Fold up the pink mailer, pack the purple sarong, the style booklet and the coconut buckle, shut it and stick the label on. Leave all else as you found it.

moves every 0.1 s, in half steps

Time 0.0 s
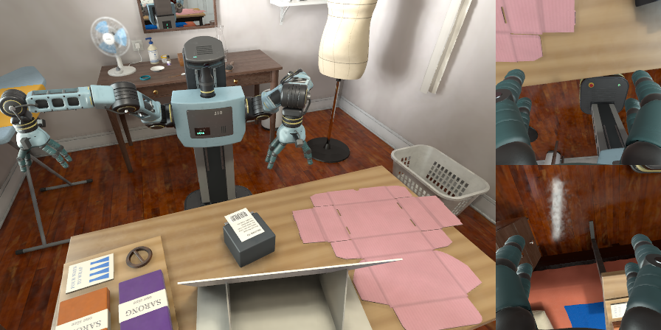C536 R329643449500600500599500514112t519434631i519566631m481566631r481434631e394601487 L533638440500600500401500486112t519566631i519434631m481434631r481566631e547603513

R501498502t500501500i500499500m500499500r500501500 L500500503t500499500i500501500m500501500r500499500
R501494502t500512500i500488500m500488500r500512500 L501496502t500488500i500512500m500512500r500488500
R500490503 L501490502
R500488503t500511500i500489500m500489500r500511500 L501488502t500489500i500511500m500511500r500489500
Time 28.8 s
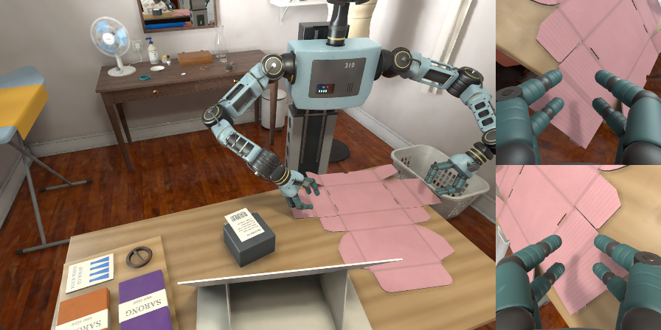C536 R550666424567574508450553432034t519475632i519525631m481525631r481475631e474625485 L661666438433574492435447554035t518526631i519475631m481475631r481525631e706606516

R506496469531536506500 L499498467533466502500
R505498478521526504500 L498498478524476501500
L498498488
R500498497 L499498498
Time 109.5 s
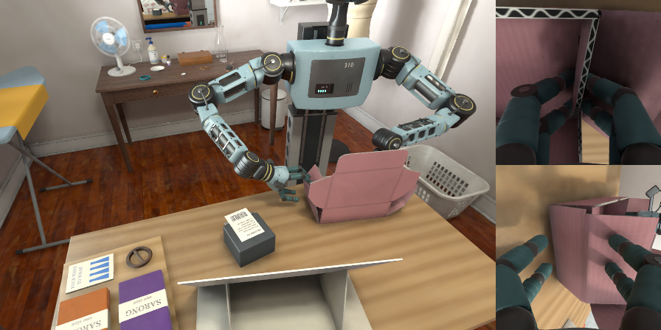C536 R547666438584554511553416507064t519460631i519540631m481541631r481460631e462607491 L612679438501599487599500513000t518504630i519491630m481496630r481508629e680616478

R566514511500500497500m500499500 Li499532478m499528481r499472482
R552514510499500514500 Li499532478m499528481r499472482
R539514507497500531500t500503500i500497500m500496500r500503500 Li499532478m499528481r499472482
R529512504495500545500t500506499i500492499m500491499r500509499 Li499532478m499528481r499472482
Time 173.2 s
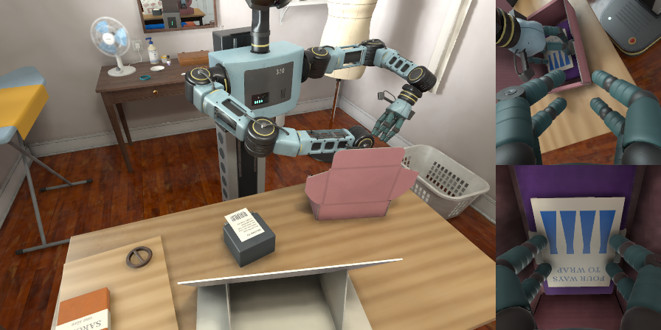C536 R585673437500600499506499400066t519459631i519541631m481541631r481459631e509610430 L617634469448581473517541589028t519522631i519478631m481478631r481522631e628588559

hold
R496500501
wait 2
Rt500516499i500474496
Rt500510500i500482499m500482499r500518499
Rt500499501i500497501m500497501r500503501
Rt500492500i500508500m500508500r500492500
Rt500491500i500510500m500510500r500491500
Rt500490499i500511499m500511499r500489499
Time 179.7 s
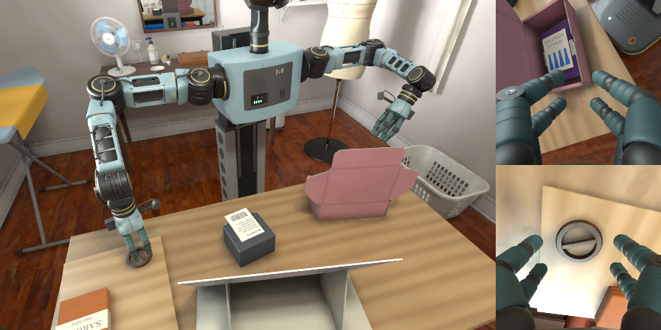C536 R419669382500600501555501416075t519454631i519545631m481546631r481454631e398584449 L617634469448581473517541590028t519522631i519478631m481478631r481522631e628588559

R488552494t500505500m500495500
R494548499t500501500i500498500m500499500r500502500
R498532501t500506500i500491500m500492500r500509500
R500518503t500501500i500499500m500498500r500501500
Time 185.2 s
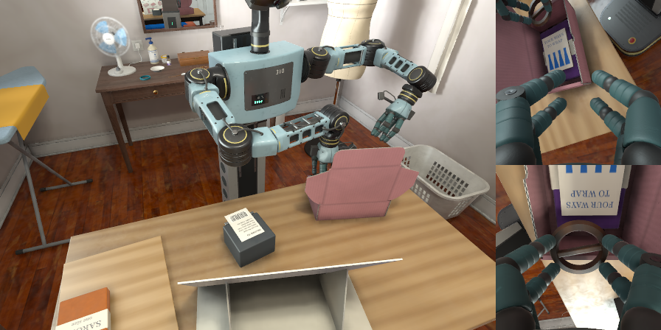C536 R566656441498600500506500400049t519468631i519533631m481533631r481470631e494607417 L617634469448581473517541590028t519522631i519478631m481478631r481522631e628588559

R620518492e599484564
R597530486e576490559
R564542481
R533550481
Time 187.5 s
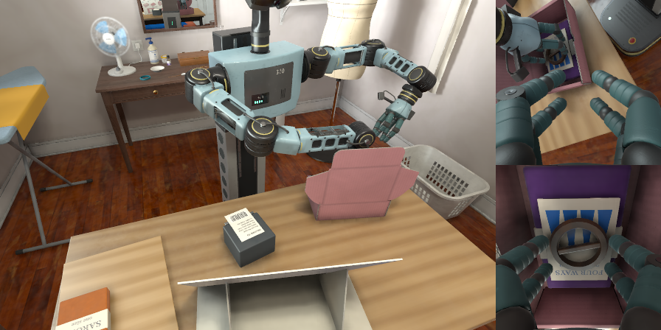C536 R585668438500600500506500400062t519461631i519540631m481539631r481461631e509608429 L617634469448581473517541589028t519522631i519478631m481478631r481522631e628588559

R478400511500500490500t500512500i500488500m500488500r500512500e474464462
R458402508501498479500t500512500i500488500m500488500r500512500
R435414506503496466500t500502500i500496500m500496500r500504500
R420426503504494458500t500509498i500485497m500486497r500514497
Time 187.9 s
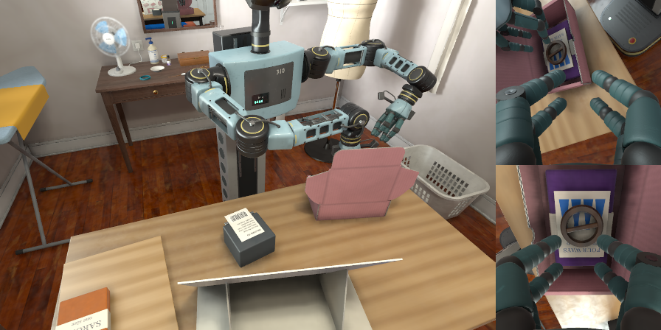C536 R580653439511599500507499400036t519475631i519527631m481527631r481474631e500604420 L617634469448581473517541589028t519522631i519478631m481478631r481522631e628588559

R410432501503494453500t500503500i500496500m500496500r500504500
R406436499502494452500t500501500i500499500m500498500r500502500
R407438496501494453500t500508498i500489497m500488497r500512497
R405440495501492453500t500499501i500501501m500501501r500499501
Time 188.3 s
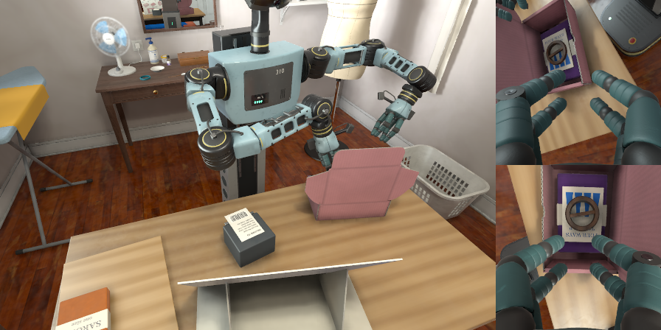C536 R567641439538593501510497401026t519478630i519521630m481520630r481480630e476606410 L617634469448581473517541589028t519522631i519478631m481478631r481522631e628588559

R408444492500492456500t500505499i500491498m500492498r500508498
R431462494500494469500t500496502i500505502m500506502r500494502
Re436496501
Rt500497501
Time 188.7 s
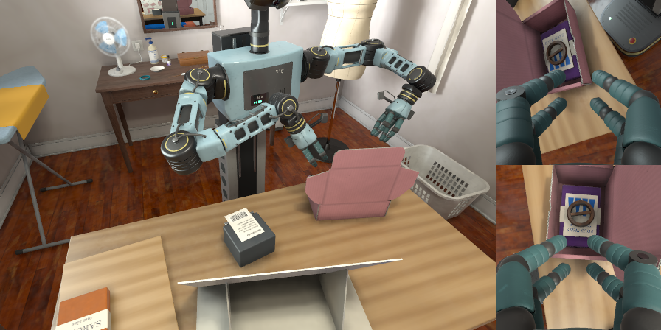C536 R555634438556583503513495401023t519479631i519519630m481519631r481481630e456608409 L617634469448581473517541589028t519522631i519478631m481478631r481522631e628588559

hold
hold
hold
R496498501
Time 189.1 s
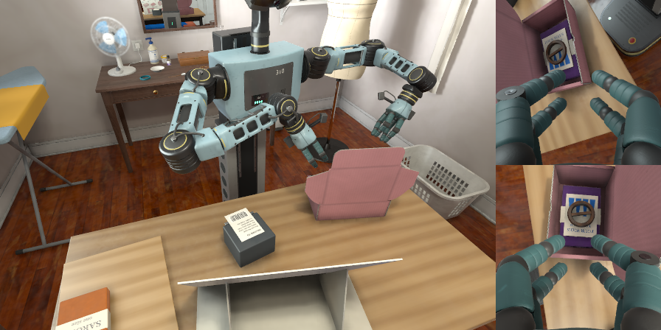C536 R555634438556583503513495401027t519478631i519521631m481522631r481479631e455607409 L617634469448581473517541590028t519522631i519478631m481478631r481522631e628588559

hold
R494498499
R494498499
hold
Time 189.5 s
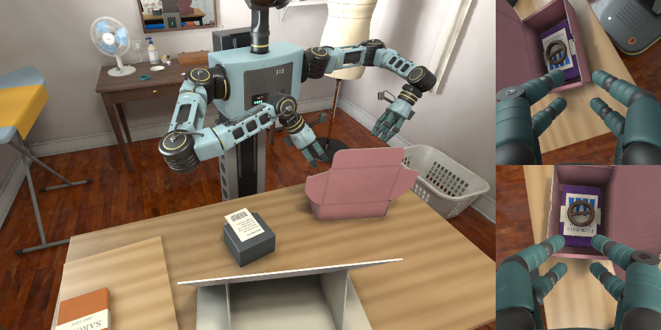C536 R555634437556583503513495401027t519478631i519521631m481522631r481478631e455607409 L617634469448581473517541589028t519522631i519478631m481478631r481522631e628588559

hold
hold
hold
B499504497
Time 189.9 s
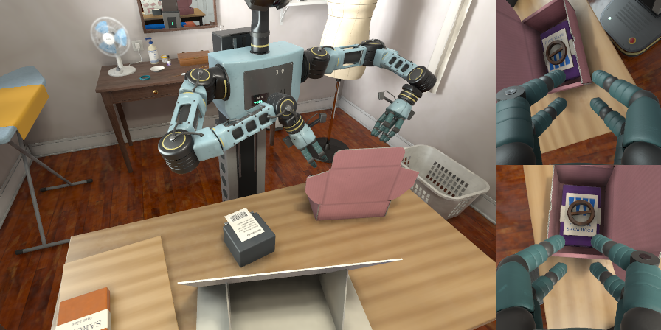C536 R555634437556583503513495401027t519478631i519521631m481522631r481478631e455607409 L617634469448581473517541589028t519522631i519478631m481478631r481522631e628588559

B497512491
R498498504 B494522483
B491531476
R504498507 B489540470
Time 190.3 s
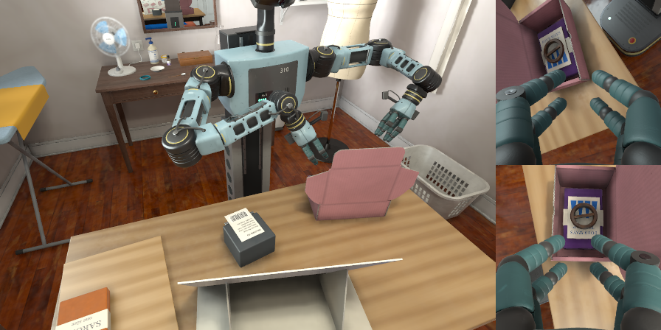C536 R557634442556583500507495400027t519478631i519521631m481522631r481478631e456607417 L621634470447581476522541588028t519522631i519478631m481478631r481522631e636588560

B487548464
B486555459
B485559455
B484563453
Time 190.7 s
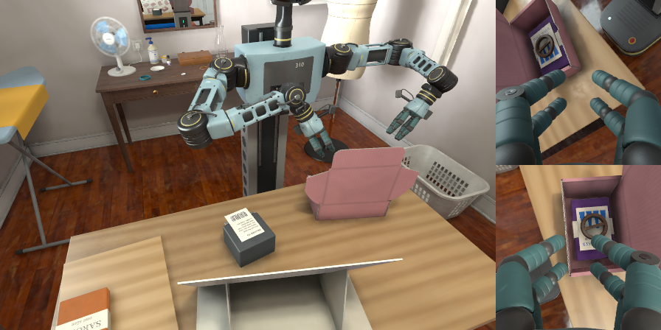C536 R566634452555583493495495400027t519478631i519521631m481522631r481478631e462607439 L633634473444581482533541585028t519522631i519478631m481478631r481522631e657588559

B483564451
B484564451
B485562453
B485559456
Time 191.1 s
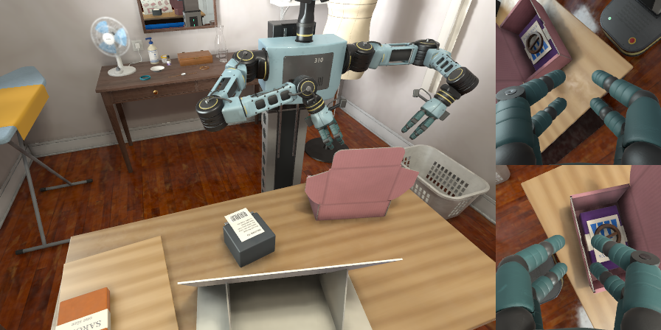C536 R577634463554583486481495402027t519478631i519521631m481522631r481478631e472607464 L646634473442581490544541580028t519522631i519478631m481478631r481522631e682588555

B486554459
B487547464
B489540470
B492531477
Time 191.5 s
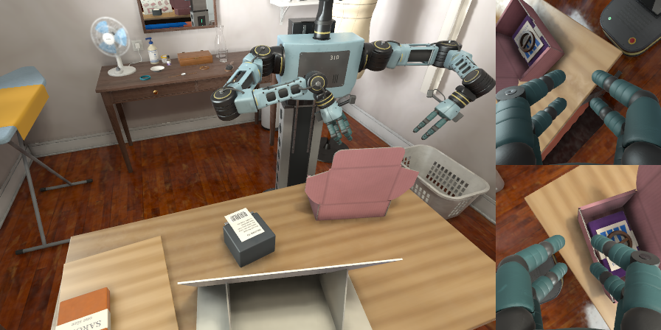C536 R586634469552583480472495404027t519478631i519521631m481522631r481478631e481607482 L656634473441581496552541575028t519522631i519478631m481478631r481522631e700588550

B494521484
B497511492
hold
hold
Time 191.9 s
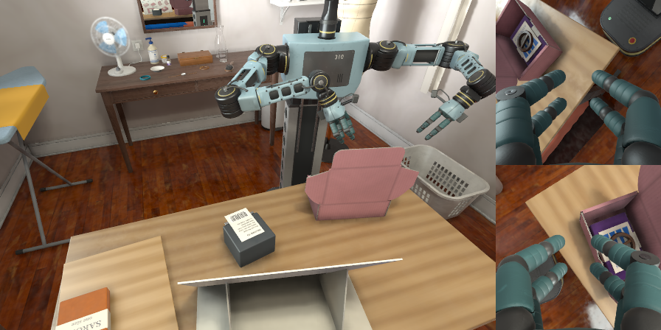C536 R587634470552583479469495405027t519478631i519521631m481522631r481478631e485607487 L657634472441581497554541574028t519522631i519478631m481478631r481522631e706588548

hold
hold
hold
hold
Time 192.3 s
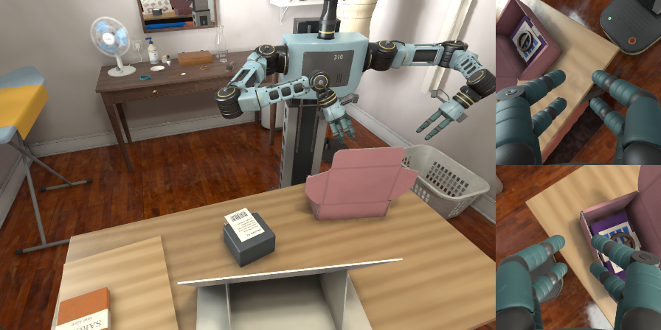C536 R588634470552583479470495405027t519478631i519521631m481522631r481478631e485607486 L658634472441581497553541574028t519522631i519478631m481478631r481522631e706588549

hold
hold
R466494474497490490500 L475492476509492508500
R436488444495480481500 L456488449518482519500
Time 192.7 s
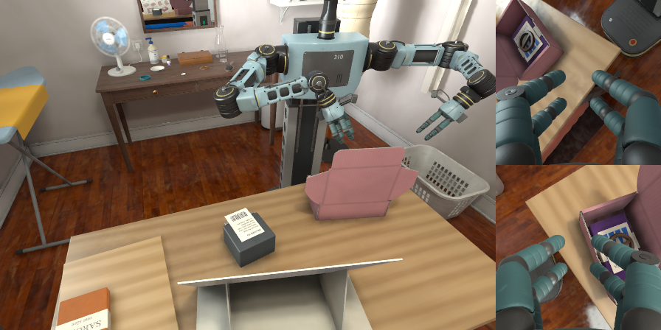C536 R586633468554582480472495404027t519478631i519522631m481522631r481478631e484607487 L656634470440580498551541576028t519522631i519478631m481478631r481522631e706588548

R409484420493474472500 L438484427526476525500
R398484410492472468500 L430482420528474528500
R397484408492472468500 L430482420528472528500
R400482409492470468500 L431482422528472528500
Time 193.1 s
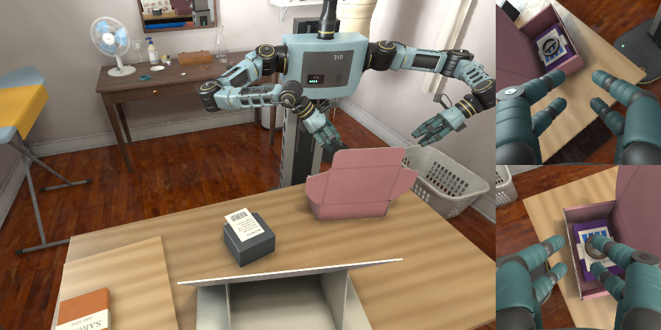C536 R570631454570571488487495401027t519478631i519522631m481522631r481478631e469607500 L645631457428569501533534588028t519522631i519478631m481478631r481522631e704593533

R401482410492470468500 L433482421527472530500
R401482410491470466500 L433482421527472530500
R403482409491470466500 L432482419528470528500
R407484411492472468500t500499500i500501500m500501500r500499500 L433482421528470528500t500501500i500498500m500499500r500501500
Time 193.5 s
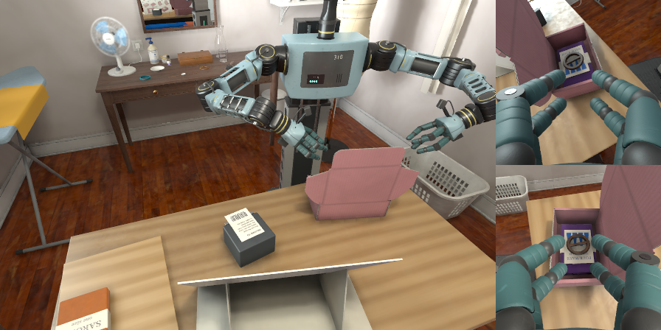C536 R554627438583556498503492400027t519478631i519522631m481522631r481478631e467608504 L634627444418557499514522597028t519522631i519478631m481478631r481522631e699597520

R429482419493480467500 L439482426527472533500e464516439
R453482430499490464500 L450480430523474535500
R480482441505500462500i500501500r500499500 L464480439519476539500
R499482452511510463500 L473480447514478540500
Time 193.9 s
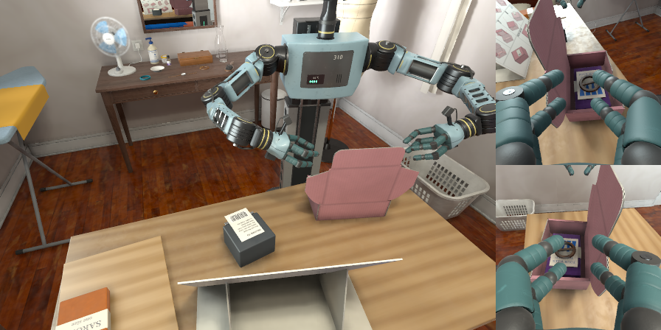C536 R546624426593538503507491401029t519477631i519523631m481523631r481477631e472612499 L625624432409540494498509600030t519523631i519477631m481477631r481523631e693600511

R511482457515516462500 L481482454511478542500e474548480
R517482460515518462500 L483480454510480544500e469560484
R518482459516518459500 L486480455511480545500e463568483
R518482462515518462500 L487482456511480542500e463564486
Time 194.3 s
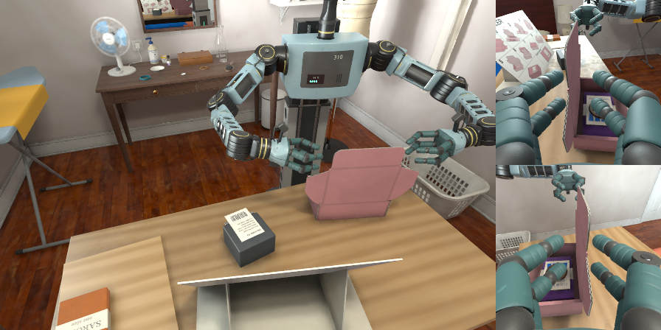C536 R548621419599516496496500400030t519477631i519523631m481523631r481477631e477616496 L622620424403518486485501599030t519523631i519476631m481477631r481523631e688608508

R514488473511512473500 L490488469510486531500e471544490
R508492488506508485500 Le483524495
L499496498501496507500
hold
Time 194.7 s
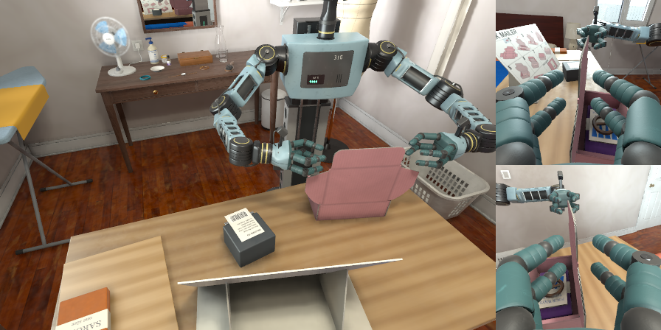C536 R550619416599507492492504400030t519477631i519523631m481523631r481477631e480619496 L621619420402508481481496598030t519523631i519476631m481477631r481523631e685613507

R500498503 L500498503
hold
R518500500t500505500i500495500m500495500r500505500 L483500498t500496500i500504500m500504500r500495500
R548502499e519500485 L454502494e473522486
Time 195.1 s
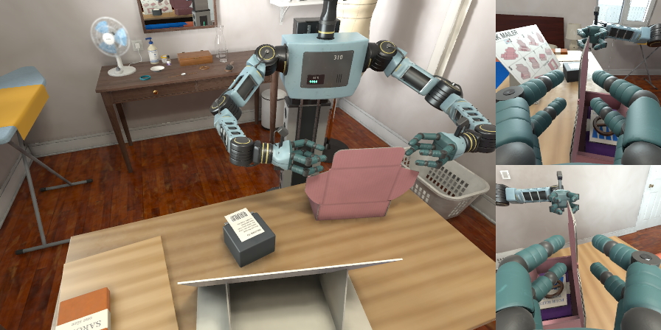C536 R551619416599507492492504400026t519479631i519521631m481521631r481479631e480619496 L620619420402508481480496598027t519521631i519478631m481479631r481521631e685614507

R571504499t500505500i500495500m500494500r500505500 L433504490t500496500r500495500e461532480
R573504497t500502499i500497499m500496499r500503499 L430506490t500496500i500504500m500504500r500496500e458532477
R556502499t500508497i500487495m500487495r500513495 L447504492i500504500r500497500
R533500502500500500500t500504499i500495498m500494498r500506498 L469500497i500502500r500496499
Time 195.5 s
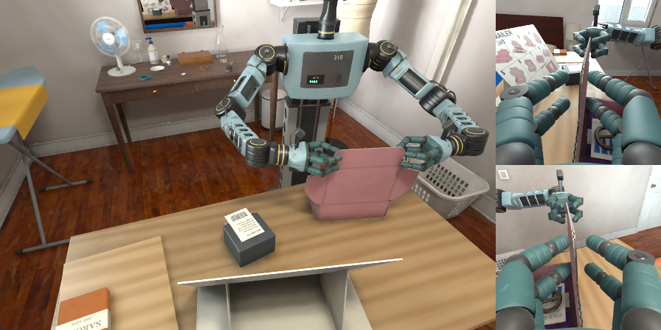C536 R562620415599507493492504400011t519486629i519513629m481512629r481487629e484620493 L610620418402508481481496598018t519517631i519482631m481483631r481517631e679618504

Rt500508498i500488496m500488496r500512496 Lt500493497i500511496m500511496r500487495
Rt500506498i500491497m500491497r500509497 Lt500498499i500503499m500503499r500496498
Rt500511496i500484493m500485493r500516493 Lt500493497i500510496m500510496r500490496
Rt500515493i500479488m500478487r500523487 Lt500499502i500500502m500500502r500501502
